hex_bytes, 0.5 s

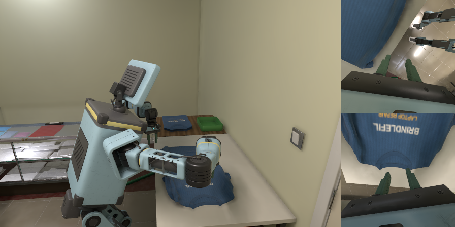R 189 724 974, 2 100 1, 90 -2 43, 42. L -137 712 1363, 2 99 -11, -90 -3 -44, 42. Base. Camera 875, 0 34 94, 100 1 0

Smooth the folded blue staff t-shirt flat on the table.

90459F7CB82A8087379F039F7C87BD84D7197669F2800800800
